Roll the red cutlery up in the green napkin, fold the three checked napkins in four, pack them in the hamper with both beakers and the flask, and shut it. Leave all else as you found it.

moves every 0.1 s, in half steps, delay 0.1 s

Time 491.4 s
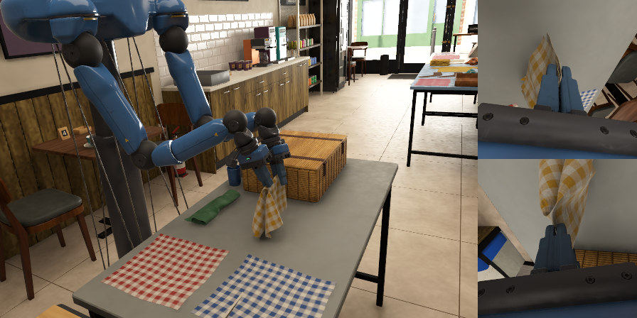C520 R514621520539592499422534552002e415593532 L525629536518592464578465448007e457594609

R484514509497500495500 L486514507499498496500
R479518512497500495500 L481518510497500495500
R479518514497500493500 L479518510495500493500
R477520513497500493500 L479518512495500493500
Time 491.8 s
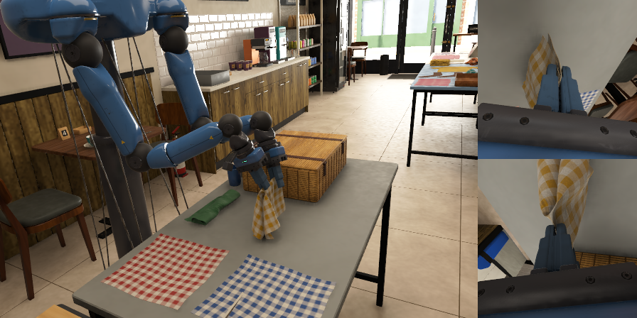C520 R510625523543590497423538551002e409595534 L522633538522590462577461450007e452596613

R477522512495500493500 L479520512495500493500
R479522512494500491500 L479520510496500491500
R477522513494498491500 L479522510496500491500
R475522513496498491500 L479520512494500491500
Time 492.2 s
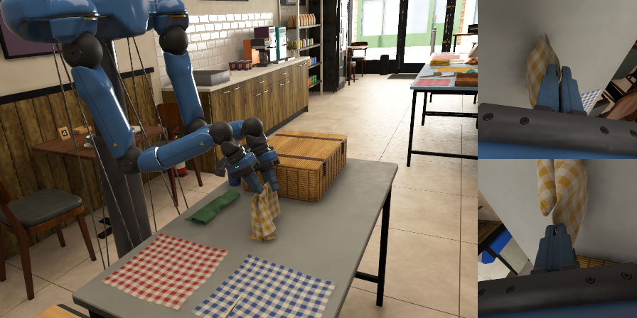C520 R505630526549587494426545549002e399598535 L517638541527587459574454451007e444598619

R475522513496500489500 L479522512494500489500
R477522513494500489500 L479522512494500489500
R477524513494500491500 L479522512494500489500
R479526512494500489500 L481522510494500489500
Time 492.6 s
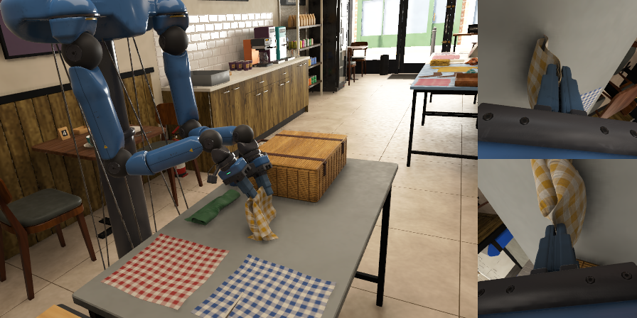C520 R500635528555583491429552547002e391599536 L513642543533583456571447453007e439600625

R479526512494500489500 L481524510494500491500
R477526513494500491500 L481524510494500491500
R477524513494500489500 L481524512494500489500
R477526512494500489500 L479524512492500488500
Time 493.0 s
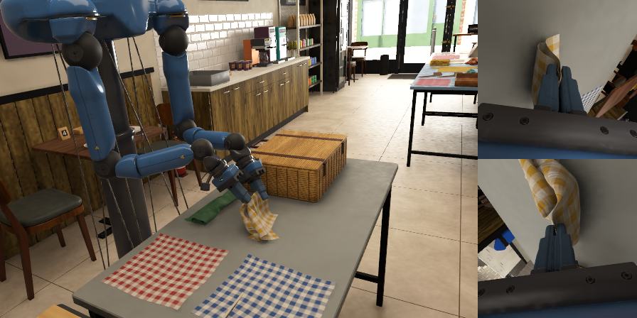C520 R495640531561578487433560545002e381600537 L509647545540578452566439455006e432600631

R479526512494500489500 L479524510492500490500
R479526512494500489500 L481522510494500491500
R477526512494500491500 L481522510494500489500
R477526512494500491500 L479524510494500489500
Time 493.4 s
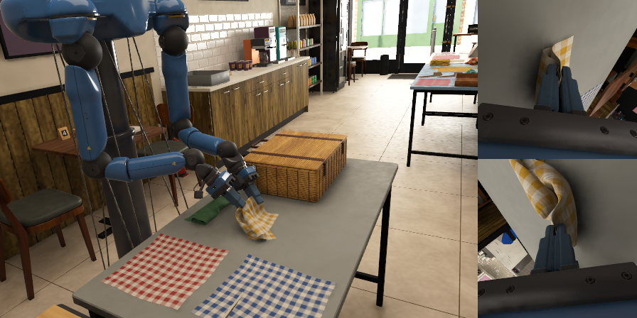C520 R490647534568571483439568542002e370600536 L504653548547572448560431459006e426600639

R479524512494500489500 L481522510494500491500
R481522510494500491500 L483520511496500491500
R486518509495500493500 L486516507496500491500
R491510506 L493510505
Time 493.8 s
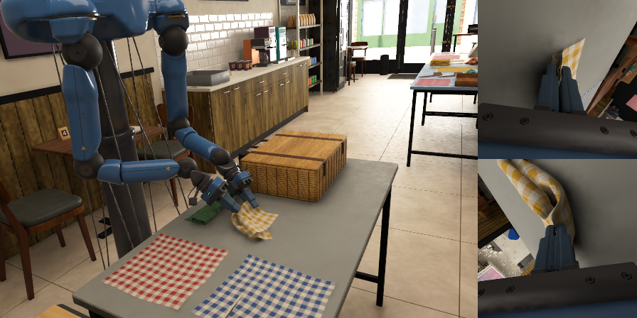C520 R486651536573566480444573539002e366599535 L501657550551567446555426461006e423599642

R498502502
L500500500
hold
hold
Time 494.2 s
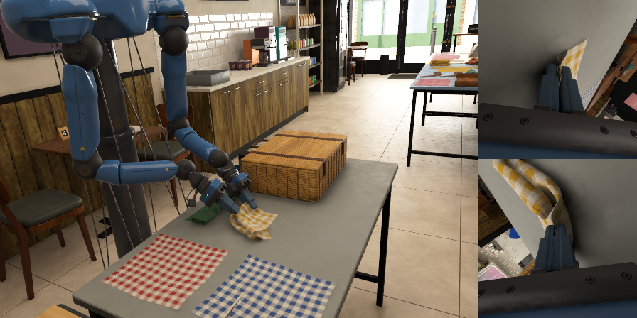C520 R485652537573565480445574539002e365599534 L500658550552565445554425462006e423599644

hold
R500502500500500500512 L500496500500500500512
R500506500 L500494500
R500506500 L500494500
R500506500 L500496500
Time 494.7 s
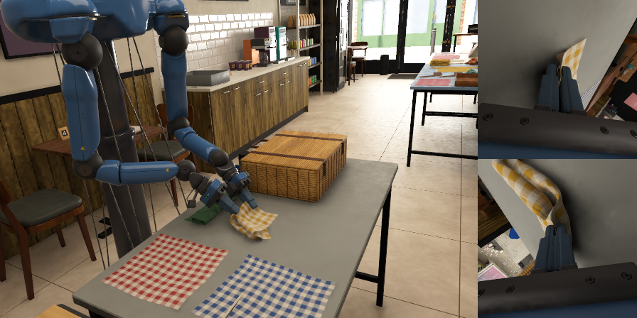C520 R485653537573565480445574539002e365599534 L500657550552566445554425462012e422599644

R500506500 L500496500
R498504500 L498496502
R493496505 L493492505502500502500
R486488507502500502500 L486488509
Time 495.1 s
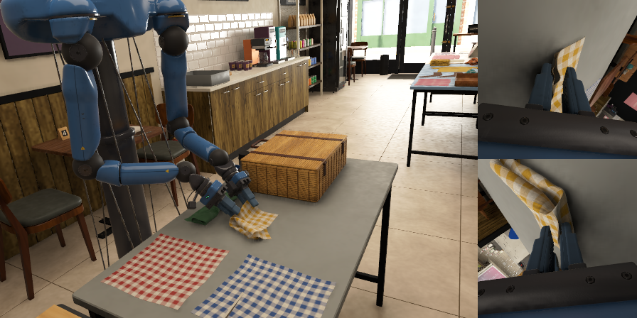C520 R485654537573565480445574539014e365599535 L500656551552566445555425462018e422599644

R484484509503498505500 L479486510502500502500
R481482510503498507500 L477486512501500504500
R478482508502500509500 L479484512
R479480504503500513503 L479484512501498504500
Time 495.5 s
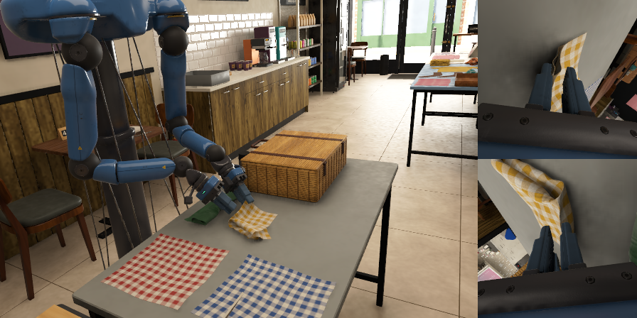C520 R481651539571568482441571539014e363598534 L496653553550568446557427461018e420598647

R478476497506500520500 L477484512503498505500
R477476491509500524506 L477482512505498507503
R480476488509498526500 L479476510507498514500
R483476482508498528503 L482474508512496519500
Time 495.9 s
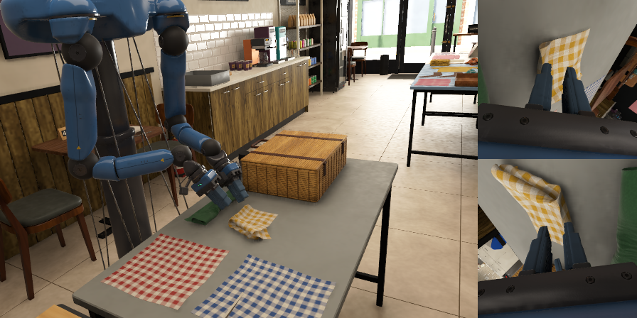C520 R476645538559579486431559543020e362598534 L491649556547572449561431460019e418597651

R482478478508500528500 L487474505516494522500
R481480475508500528503 L489474502517492524500
R480480469506502528500 L494476501519492526500
R479480465504502528500 L495476497519494526504
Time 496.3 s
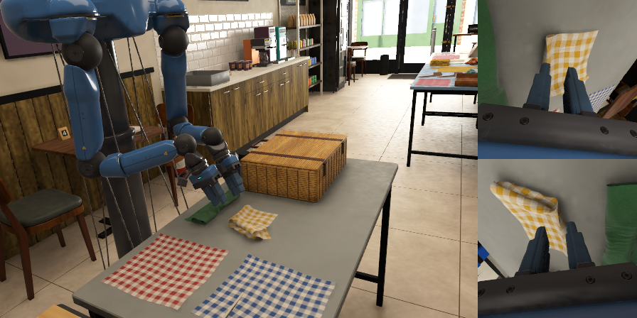C520 R472641533541591492420540545026e368599537 L488643557536584460573448456021e421598648

R478484461502502527500 L496476491519494525500
R480486459501502525503 L495478487522494523503
R482488459499504522500 L495480483524496521500
R482490461500504520500 L496480479522498521500
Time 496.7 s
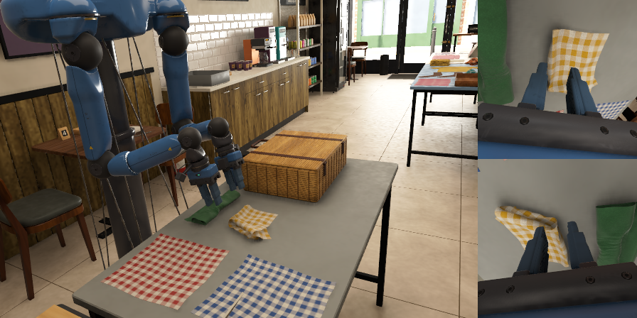C520 R467637524523597493415523547029e376600537 L487638555521595476583469453028e429600635

R484492468501502516500 L496484481519498518500
R490492478500502510500 L497490487514498511500
R494496489499500506500 L497494495507498506500
R498498498
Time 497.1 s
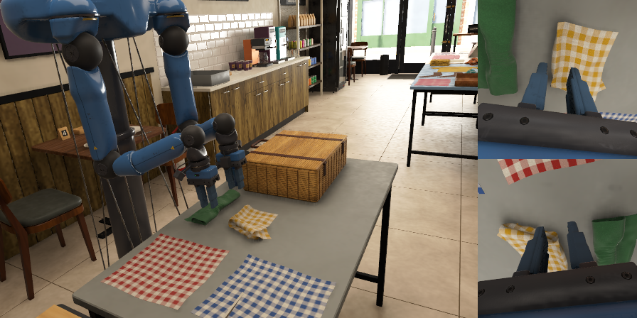C520 R465635518512599494414514549029e382600537 L486636551511599488586485452028e437600623

hold
hold
R511502498 L507502497
R524504493502500502500 L513506495502500502503
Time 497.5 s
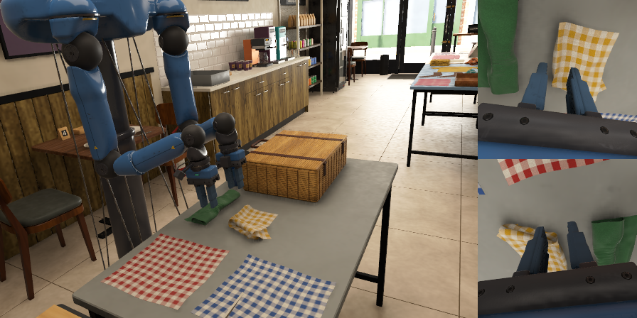C520 R465635518512599493414514548029e383600536 L486636551510599488586485452028e438599622

R539508490503500505500 L522508494503500503500
R552510486503500505503 L528512494503500503500
R558512486503500505500 L535516491505500503500
R561512484503500505500 L541516490505500505500
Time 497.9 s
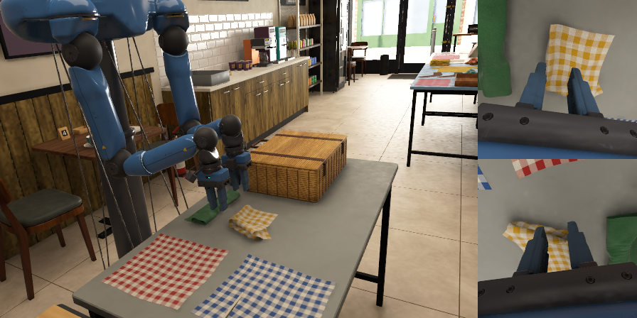C520 R474637515508600495413510549029e392599534 L491638550508599491587488452031e441599619

R563512483503500505500 L543516491505500505500
R563512483503500505500 L541518490507500506500
R563510485503500505500 L541518488507500506500
R563512485503500505500 L543518489505500503500
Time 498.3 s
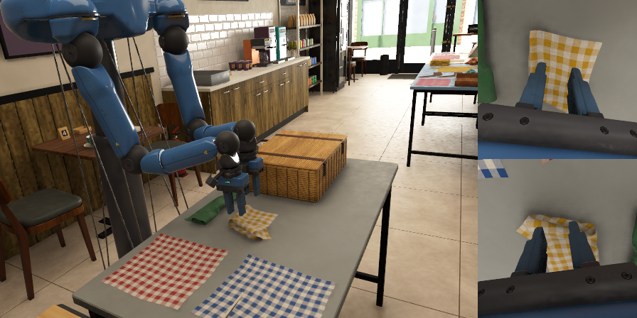C520 R490641511504600498413504549032e411594530 L502642547503600496587496451031e449596610

R563514485503500505500 L539520490505500503500
R560516486501500504500 L535522491503500503500
R552522488502500502500 L530524492502500502500
R545528491 L524526493
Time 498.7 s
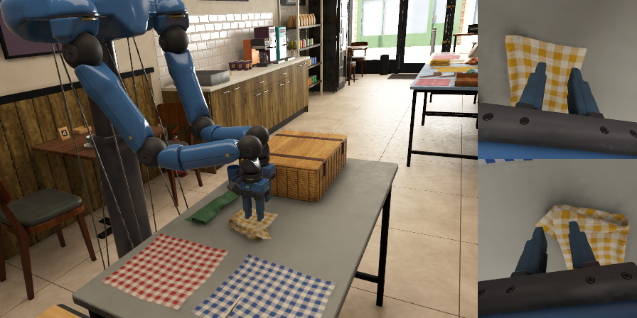C520 R502644508500600500413500549032e422589527 L509647545501600499587499451031e455593606

R536532493500500500500 L520524494
R531530496 L515522497
R525524497 L511518498
R517516497 L509512498
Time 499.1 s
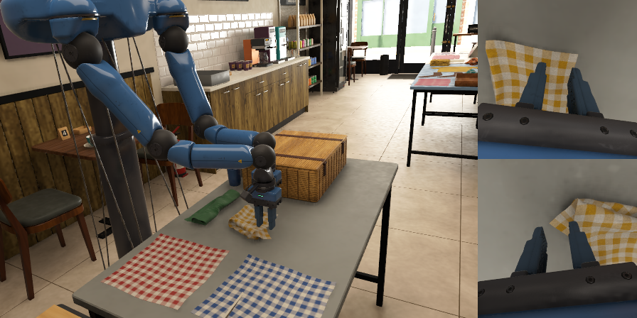C520 R510651507499600500413499549032e432583525 L513652544500600500587499451031e458591603

R508508500
hold
hold
hold
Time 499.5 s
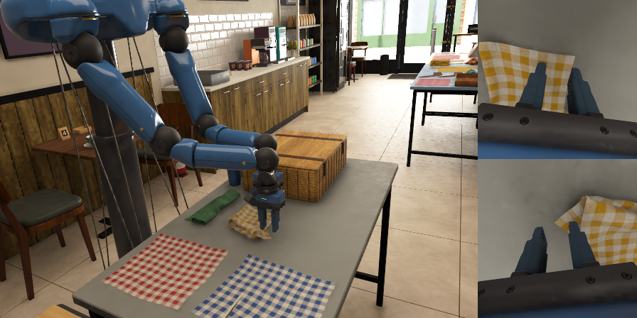C520 R511653507500600500413500549032e435580524 L514653544501600499587499451031e459591602

R498508502 L500508500
R498518502 L500516500
R500522502 L500518500
R500520502 L498520500
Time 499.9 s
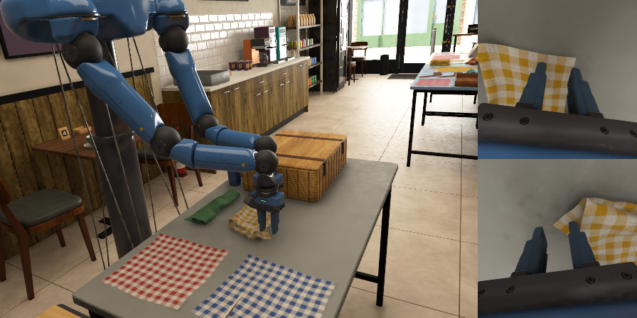C520 R511655507500600500413500549032e435580524 L514656544501600499587499451031e459591602

R498520502 L498520500
R498520502 L498518502
R500520502 L500516502
R500516502 L500516502
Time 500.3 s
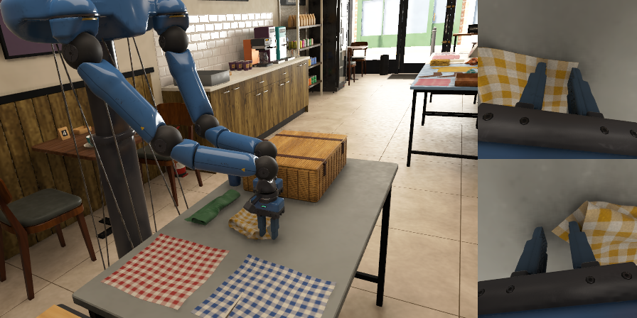C520 R511660507500600500413500549032e436580524 L514660544501600499587499451031e459591602

R500508502
hold
L500504500
hold
R500504500500500500496 L500504500500500500496
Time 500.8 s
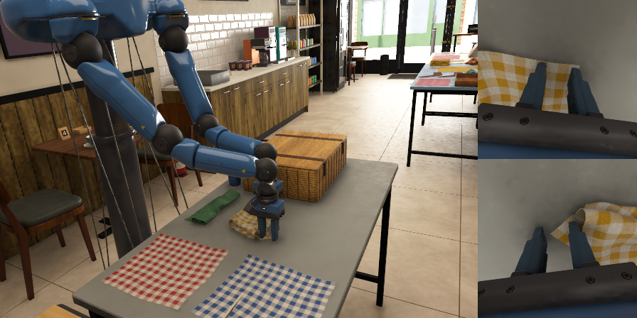C520 R511661507500600500413500549032e437579524 L514661544501600499587499451032e460591602

L498504502
R500504498500500500490 L496504501500500500490
L495504503
R502504498500502500495 L495504503500500500490
R502504498 L495504503500500500495
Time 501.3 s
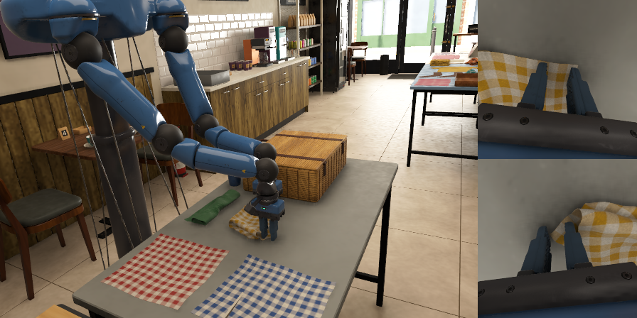C520 R511661507500600500413500549022e437578524 L513661544501600499587499451022e459591602

R502504498500500500495 L495504503500500500490
L495504503
R503504497500500500494 L495504503500500500494
R503504497500500500494 L493504505502500500494
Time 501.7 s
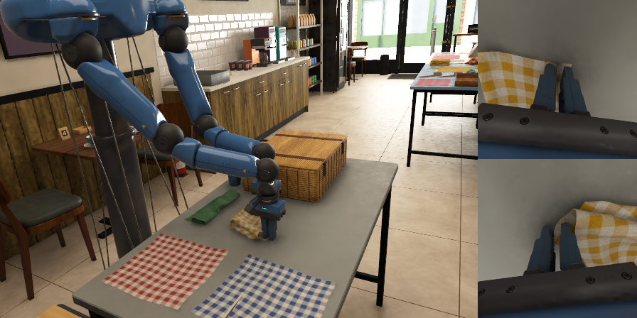C520 R511661507500600500413499549013e438578524 L512661545501600499587499451011e458592603

R503504497500500500495 L491504506
hold
hold
hold
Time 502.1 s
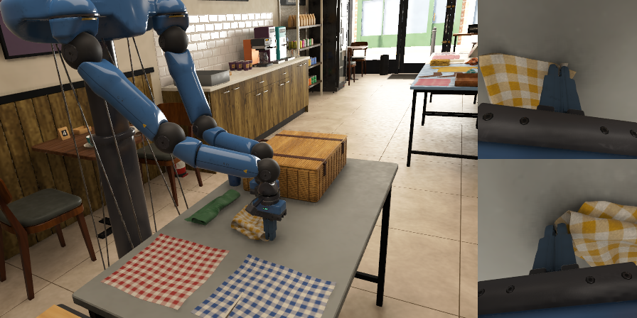C520 R512661507500600500413499549004e439577523 L511661545501600500587499451002e457592604

hold
hold
R497494493 L500494502
R496486489 L501482504
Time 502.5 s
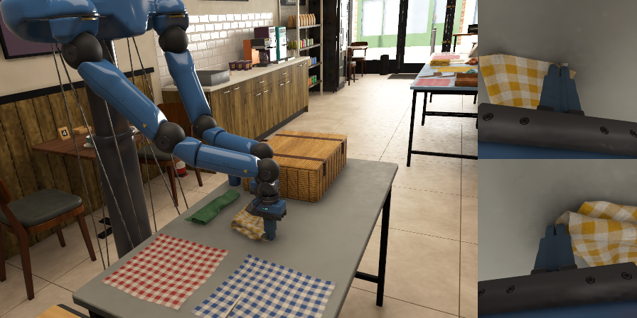C520 R512661507500600500413500549002e439577523 L511661545501600500587499451002e457592604

R495478487 L503474505
R493472486 L505470503
R493472486 L503470503
R493476486 L503470503
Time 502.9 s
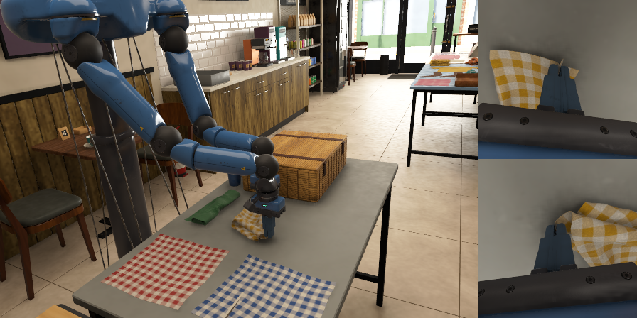C520 R511656503500600500413500549002e436579523 L512656546501600500587499451002e457593605

R495478487 L503474503
R496480489 L503478503
R497488493
hold
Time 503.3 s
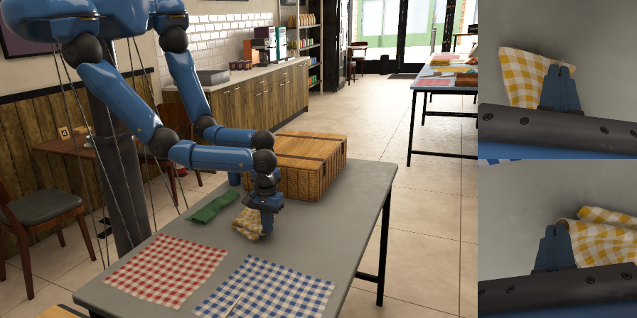C520 R510652501500600500413500549002e434581522 L512650547501600500587499451002e457593605

L500498500
L500498500
hold
hold
R500496500 L500496500
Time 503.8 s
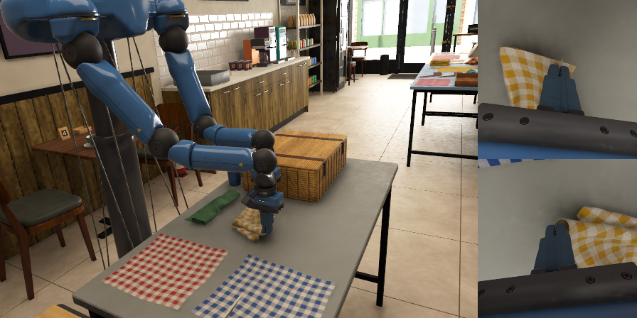C520 R510652501500600500413499549002e434581522 L512650547501600500587499451002e457592605

R500482500e498484502 L500482500e500484502
R498466500e498468502 L500466500e500466502
R500454500e498460502 L498454502e500458502
R498450502e498462502 L498450502e500460502
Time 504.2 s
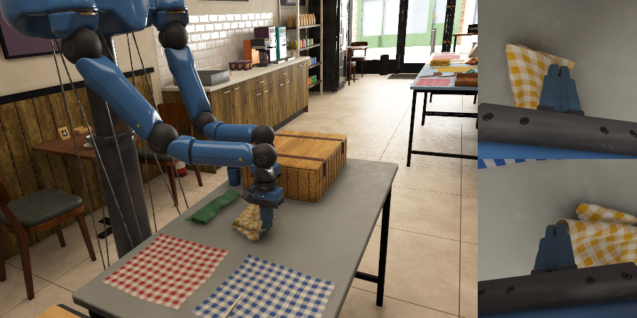C520 R510646501500600500413500549002e434577522 L513645547501600500587499451002e457589605

R500454502e500462502 L500456500e500460500
R500460500e500462500 L500460500e500460500
R500464500e500460500 L500464500e500462502
R500462500e500460500 L500462500e500460502
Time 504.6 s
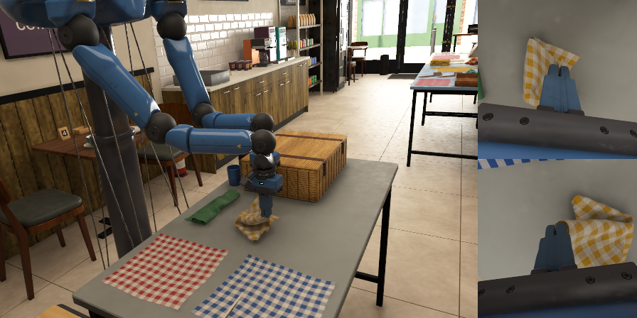C520 R510636501500600500413500549002e433569522 L512635547501600500587499451002e457580605

R500462500e500460500 L500462500e500460500
R500470500e500460500 L500470500e500462502
R498484500e502470500 L498484500e500472502
hold
